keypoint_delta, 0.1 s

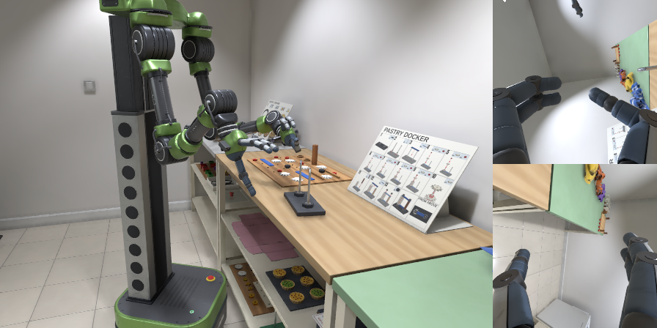R 40 256 871, 60 45 -66, 31 -89 -33, 126, tips 0 -75 146, 12 74 147, -12 74 147. L 174 220 1231, 8 -25 -96, 39 90 -20, 34, tips 0 26 130, 12 -25 131, -12 -25 131. Base. Camera 482, 0 26 96, 100 -1 0

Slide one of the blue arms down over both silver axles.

R500500500500500500500500500i500500500m500500500 L513500511494532500480538487t500500500i500500499m500500500 B500500500
